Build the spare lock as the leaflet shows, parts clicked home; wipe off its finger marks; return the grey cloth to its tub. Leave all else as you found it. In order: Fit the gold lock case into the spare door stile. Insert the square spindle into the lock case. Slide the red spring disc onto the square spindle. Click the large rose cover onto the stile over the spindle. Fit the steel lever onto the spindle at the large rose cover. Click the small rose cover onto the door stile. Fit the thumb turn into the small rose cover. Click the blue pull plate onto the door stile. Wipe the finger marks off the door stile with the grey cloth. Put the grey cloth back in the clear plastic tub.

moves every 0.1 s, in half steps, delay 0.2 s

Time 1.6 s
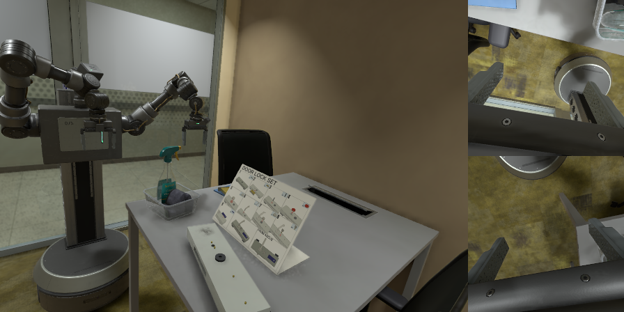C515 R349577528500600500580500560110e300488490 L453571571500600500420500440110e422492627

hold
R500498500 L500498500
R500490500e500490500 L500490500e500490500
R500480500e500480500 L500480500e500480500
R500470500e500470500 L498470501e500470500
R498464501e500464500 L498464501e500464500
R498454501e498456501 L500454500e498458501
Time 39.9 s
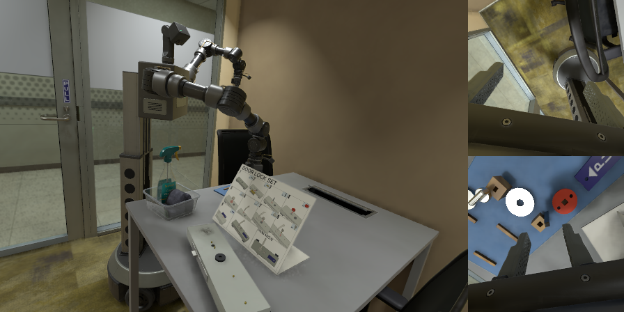C515 R533611542500600500523500403045e497507506 L504506717500600500496500400110e442427729

hold
hold
R501500497
hold
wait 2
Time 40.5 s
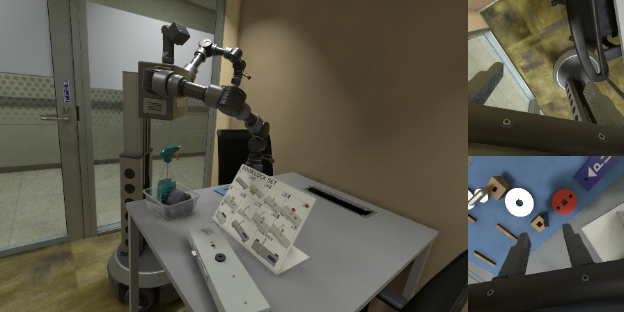C515 R533611541501600500523500403045e497507506 L504506717500600500496500400110e442427729

R500510500500500500477
R497522499
R497534499500498500500
R499540498
R500540500
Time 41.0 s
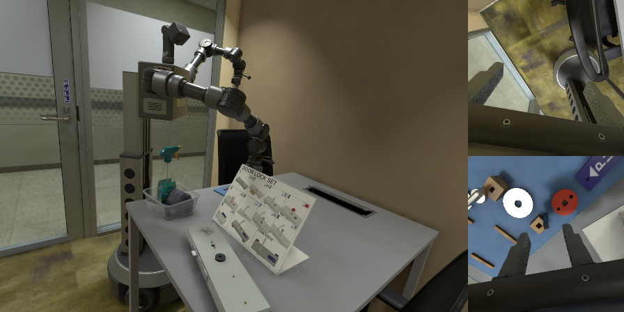C515 R533614541500600500524500403038e497508507 L504506717500600500496500400110e442427729

R500534500
R500526500
R500520500
hold
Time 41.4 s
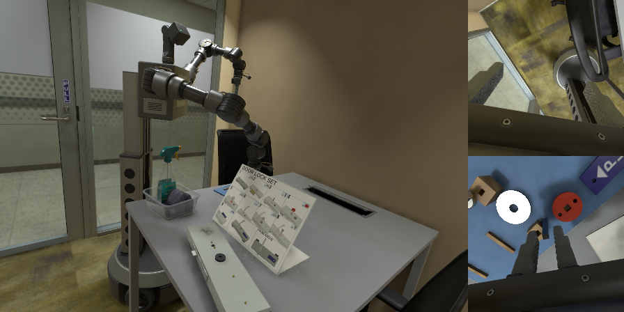C515 R533621541500600500524500403022e497514509 L504506717500600500496500400110e442427729

R500504500
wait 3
R500498500
R500488500
R500476500
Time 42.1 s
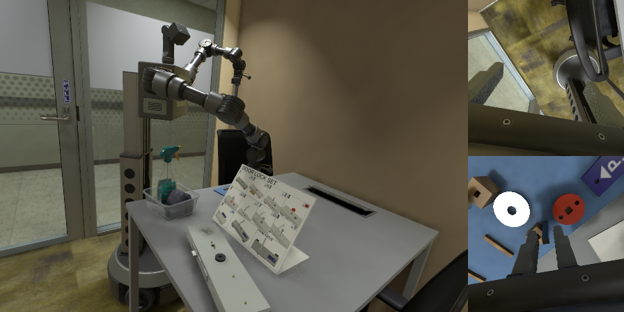C515 R533623541501600500524500403022e496516510 L504506717500600500496500400110e442427729

R500456500
R500444500500502500523
R500450500500510500500
R500468500501518502500
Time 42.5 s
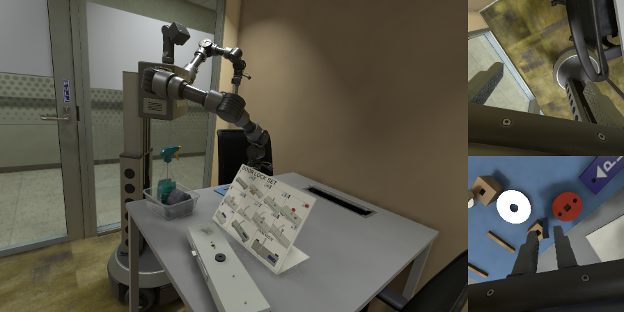C515 R533619541501600500524500403022e497512508 L504506717500600500496500400110e442427729

R498484501501520502500
R500494500500516500500
hold
R500500500500504500500
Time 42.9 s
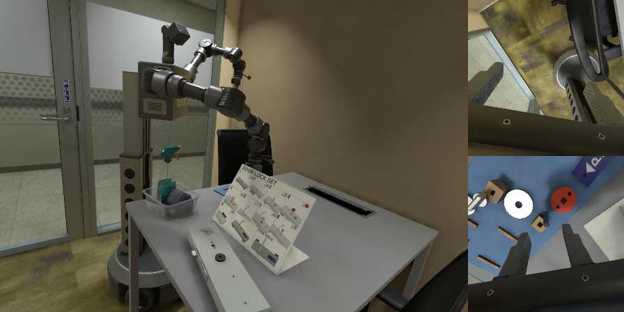C515 R533611542500600500514500401045e497508505 L504506717500600500496500400110e442427729

hold
hold
R499508498500494500477
R499516498500488500500
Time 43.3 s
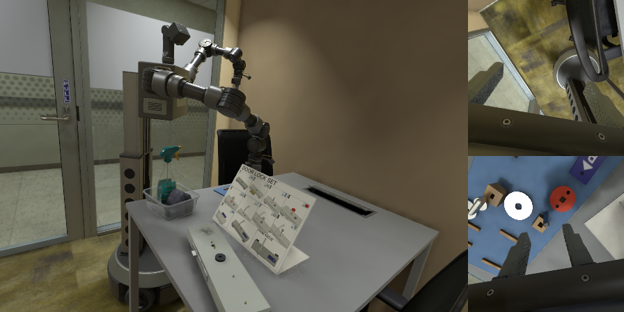C515 R533611542501600500510500401045e496508505 L504506717500600500496500400110e442427729

R499526498500482500500
R500532500500478500500
R500540500500484500500
R501538502
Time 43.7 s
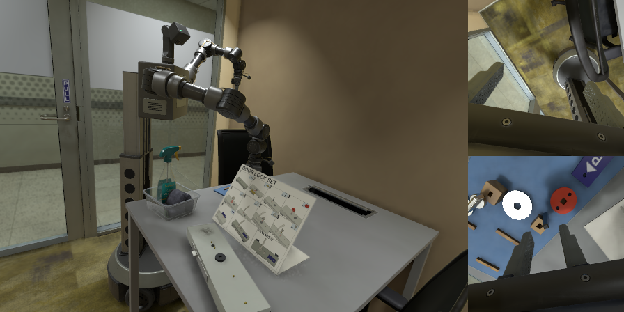C515 R533614541501600500517500401028e496510506 L504506717500600500496500400110e442427729

R500534500
R499526498
R500514500
hold
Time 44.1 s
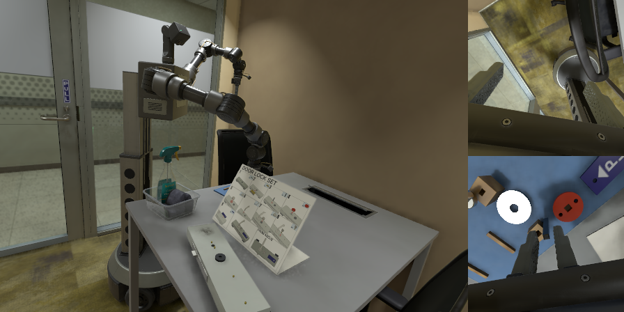C515 R533622541500600500524500403022e496515509 L504506717500600500496500400110e442427729

hold
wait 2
R499500498500500500478
hold
hold
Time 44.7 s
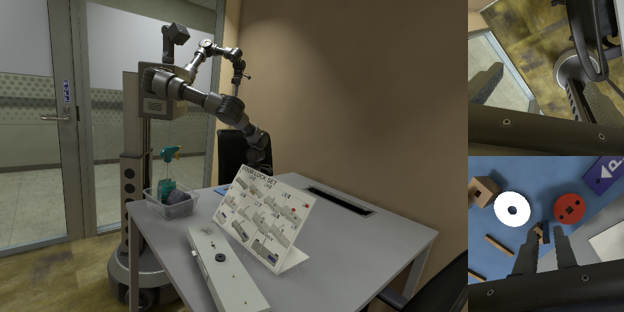C515 R533623541500600500524500403022e496516509 L504506717500600500496500400110e442427729

hold
R500496500
R500486500
R500470500
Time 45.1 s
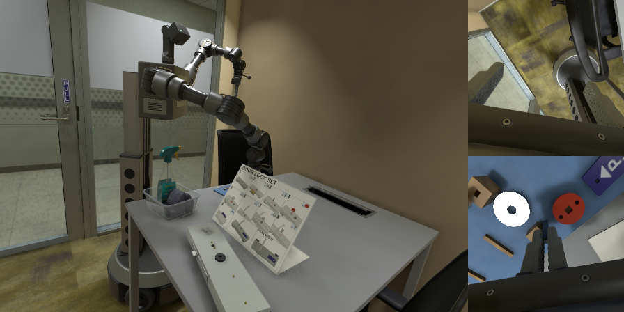C515 R533623541500600500524500403007e496516509 L504506717500600500496500400110e442427729

R500450500
R502432499
R504410491
R508396482e501424474
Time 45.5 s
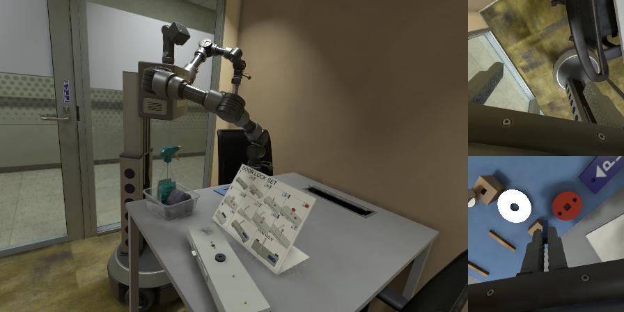C515 R533618541501600500524500403007e496512507 L504506717500600500496500400110e442427729

R511394468
R514394457501498502500
R512394449501496502500
R507398445498496501500
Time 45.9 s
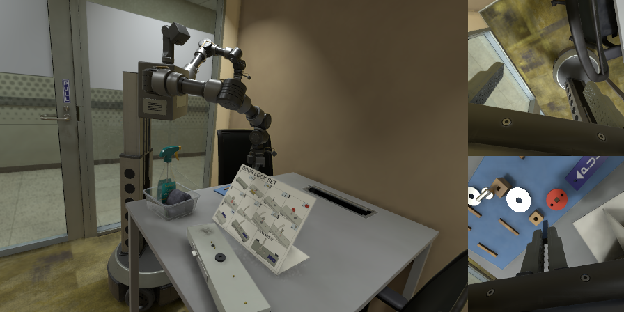C515 R535598538501600500524500403007e496498501 L504506717500600500496500400110e442427728

R499398443498496501500
R492400442
R486402441500496500500e461432458
R480406438500496500500e457422462
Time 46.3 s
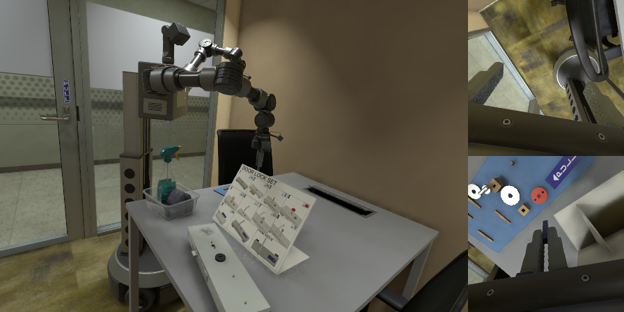C515 R536577527501600500527500404007e491484493 L504506717500600500496500400110e442427728

R473412430500496500500e450428457
R468426421501496502500e447450452
R461458409499494503500e442476444
R456494401498494501500e441498439
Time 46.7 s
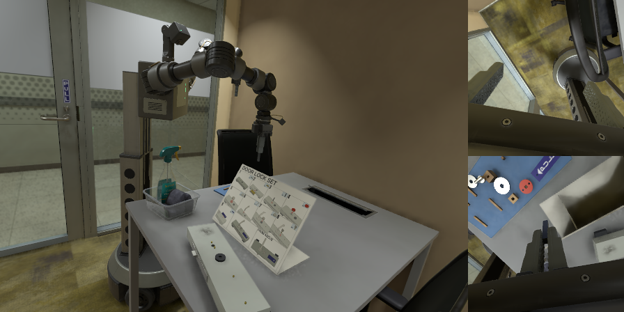C515 R532557514501600500529500404007e482469484 L504506717500600500496500400110e442427729

R455526399
R459546406500496500500
R458558409500496500500
R459560410500496500500
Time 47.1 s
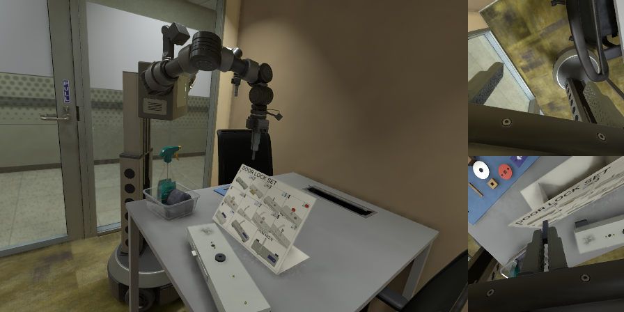C515 R524554494501600500533500406007e469468471 L504506717500600500496500400110e442427729

R458560411500496500500
R458560411500496500500
R456562408499496498500
R458560411499496498500
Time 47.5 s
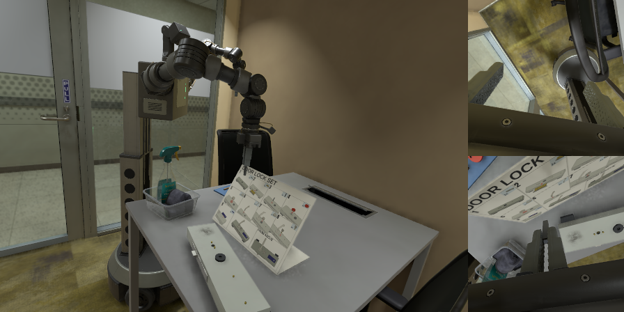C515 R515566476500600501536501407007e460476461 L504506717500600500496500400110e442427729

R458560411e458546471
R458558411498496501500e463550475
R457560410498496501500e464550477
R458560409e471544482
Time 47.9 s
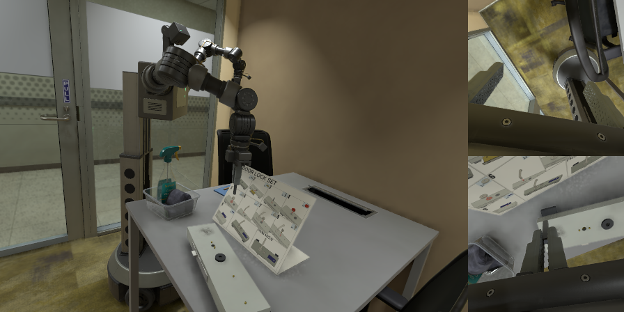C515 R507579457501600501538500408007e450484454 L504506717500600500496500400110e442427729

R458560409500498500500e481538490
R462558415e484538493
R469560435e495538499 Le498502497
R479558456
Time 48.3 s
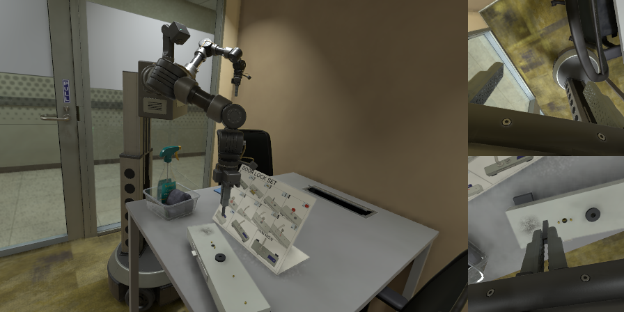C515 R498591438500600500540500408007e445494451 L504506717500600500496500400110e442427729

R491550480
R497542495
R501520502
hold
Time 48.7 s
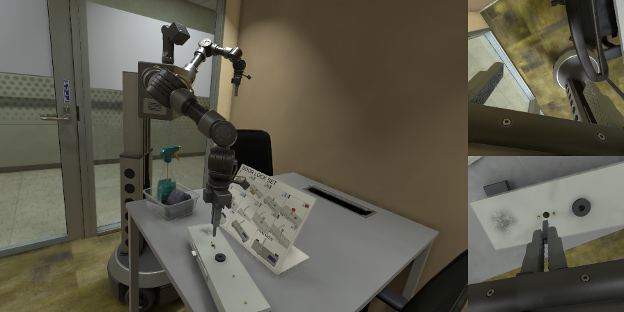C515 R493603428500600500540501409007e446501451 L504506717500600500496500400110e442427728

hold
hold
hold
hold
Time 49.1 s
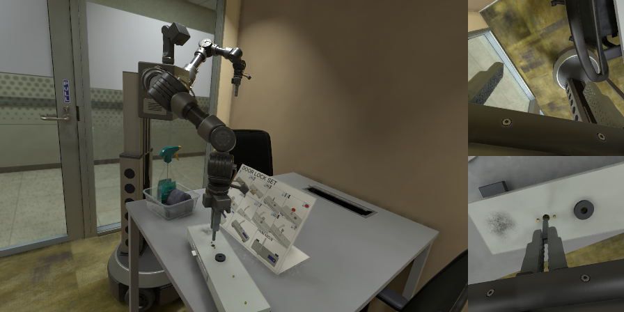C515 R493606428500600500540500409007e446502452 L504506717500600500496500400110e442427728

hold
R501498502
hold
hold
hold
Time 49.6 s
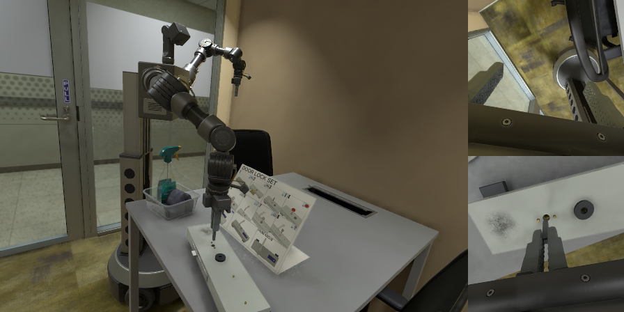C515 R493606428500600500540500409007e446502452 L504506717500600500496500400110e442427728

R500510500499498498500
R499522498
R499526498
R500524500
R500520500
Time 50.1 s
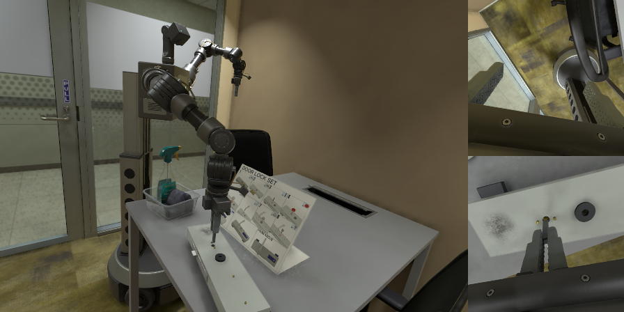C515 R493608428501600500541500409007e446503452 L504506717500600500496500400110e442427728

R500520500
R500520500
R498522501
R500520500
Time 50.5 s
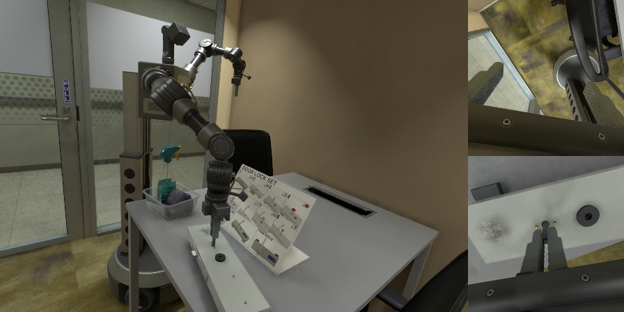C515 R493613428501600500541500409007e448506453 L504506717500600500496500400110e442427728

R500520500
R500518500
R500518500
hold
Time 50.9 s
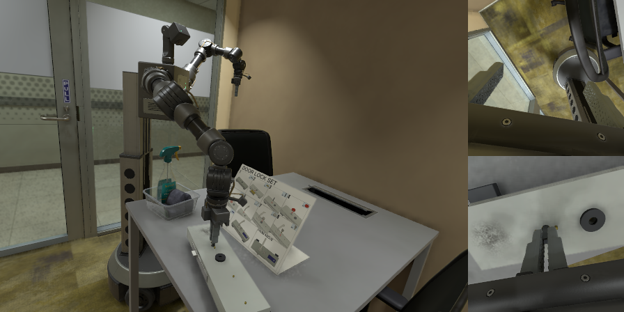C515 R493617428501600500541500409007e450509454 L504506717500600500496500400110e442427728

hold
hold
hold
R500506500
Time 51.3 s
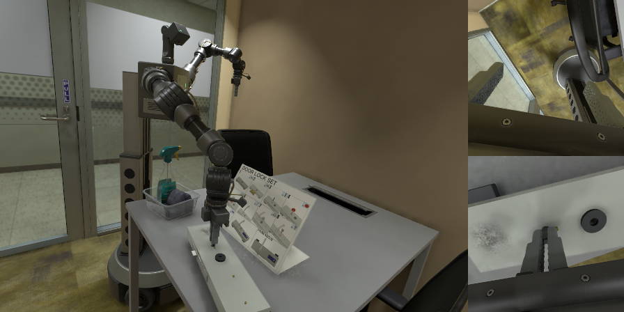C515 R493618428501600499541499409007e450510455 L504506718500600500496500400110e442427728

R500502500500500500515
R500500500
hold
hold
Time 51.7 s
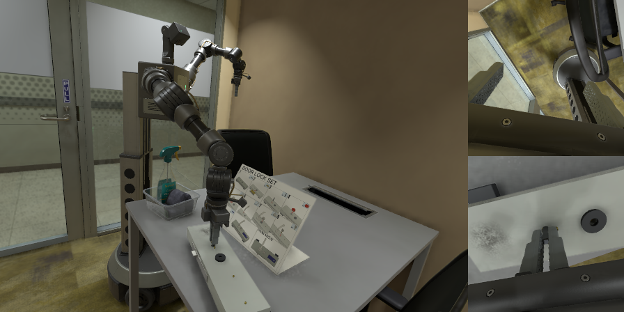C515 R493618428501600500541499409016e450510454 L504506717500600500496500400110e442427728

R498496501
R498486501
R500470500
R504446502
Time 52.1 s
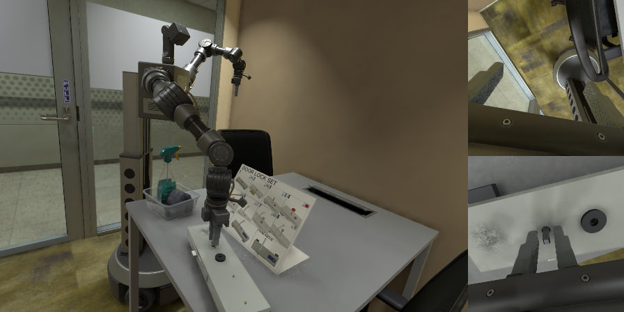C515 R493617428501600500541499409022e450510454 L504506717500600500496500400110e442427728

R508426509500500500534
R523418528500498500500
R539416547501496502500
R553422559501494502500
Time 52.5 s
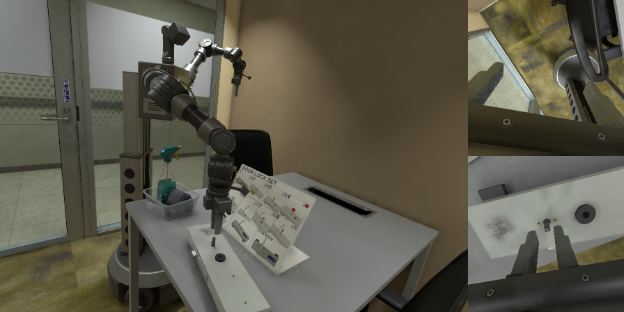C515 R494606429501600499541499409030e446503452 L504506717500600500496500400110e442427728

R559428565501490502500
R560432567500486500500
R559430565500482500500
R557430566500482500500
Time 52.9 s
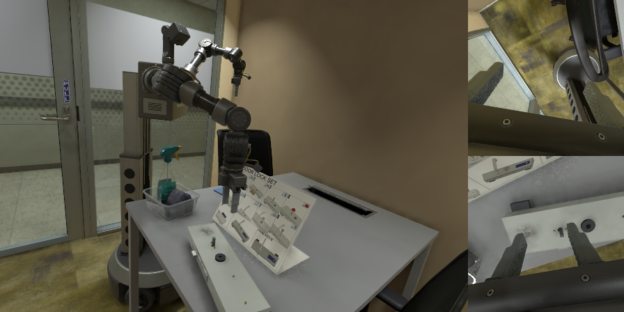C515 R505590442501600500546500411056e449496453 L504506717500600500496500400110e442427728

R557430566501482502500e548456530
R558430568501482502500e551454535
R560430567500480500500e554454541
R560434567500480500500e551454544
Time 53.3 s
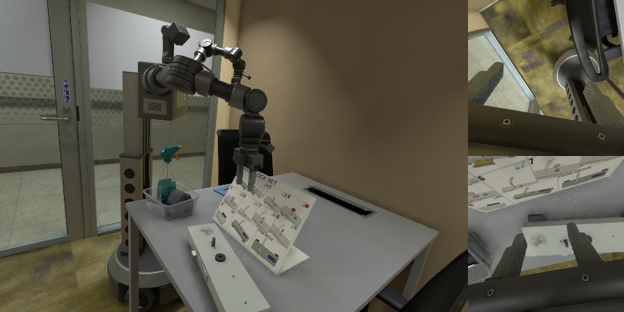C515 R517575455501600500557500418056e457488457 L504506717500600500496500400110e442427728

R559436570500480500500e555456551
R560448576500480500500e559464558
R561464585500478500500e561480562
R559490590500478500500
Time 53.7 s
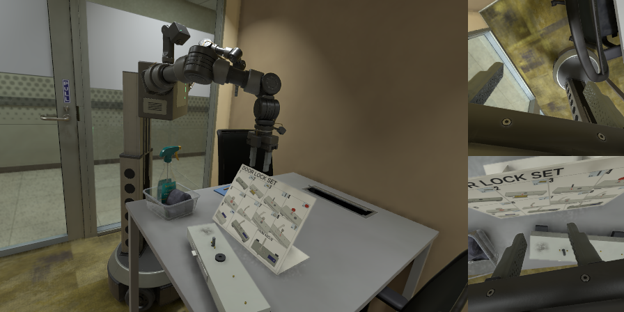C515 R529561469501600500569499427056e468479467 L504506717500600500496500400110e442427729

R557512594500480500500
R554532593500480500500
R551542591500480500500
R546548591500482500500
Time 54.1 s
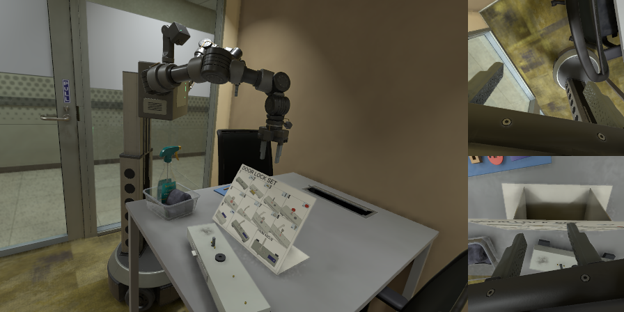C515 R542560488501600500579499438056e481477480 L504506717500600500496500400110e442427728

R543550590500482500500
R538558589500480500500
R528566583502478499500
R511576575502478499500
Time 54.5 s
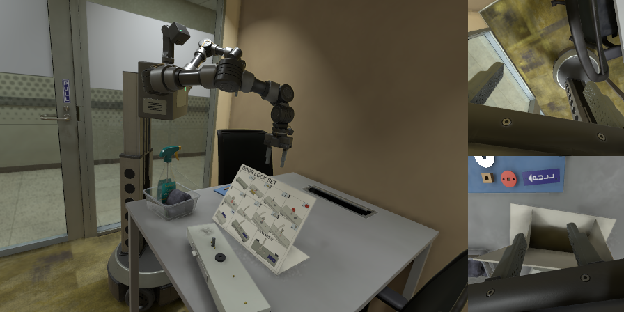C515 R551570507500600500586500450056e492483495 L504506717500600500496500400110e442427728

R495586563500480500500
R478592550500480500500
R467596542499480498500
R459596538501484497500
